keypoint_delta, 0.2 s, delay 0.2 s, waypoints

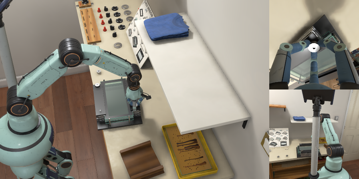R -40 1398 1183, 0 100 0, -89 0 -47, 22, tips 0 -19 146, 16 9 146, -17 9 146. Base. Camera 1491, -2 73 68, 100 3 0

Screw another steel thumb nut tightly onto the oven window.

R499500501483499527520499470t500495500i504502500m496503500 B500500500
